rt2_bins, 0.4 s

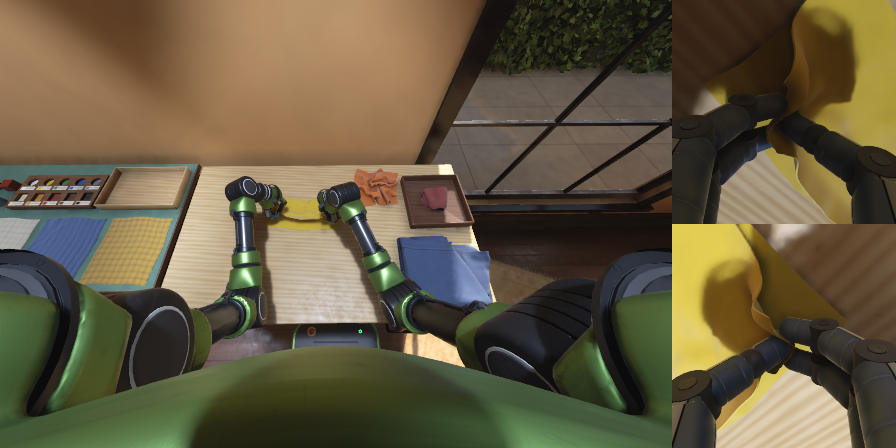R 543 25 842, 1 0 -100, -68 -73 -1, 0, tips 0 -5 141, 12 6 144, -12 6 144. L 563 237 841, 1 -1 -100, 69 -72 1, 0, tips 0 5 141, 12 -6 144, -12 -6 144. Base. Head 0 62. Camera 98 1 1625, 47 0 -88, 0 -100 0

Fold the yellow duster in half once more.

0 124 129 123 130 130 128 255 128 128 128 128 128 128 128 128 128 125 128 123 130 129 128 255 128 128 128 128 128 128 128 128 128 128 128 128 128 128
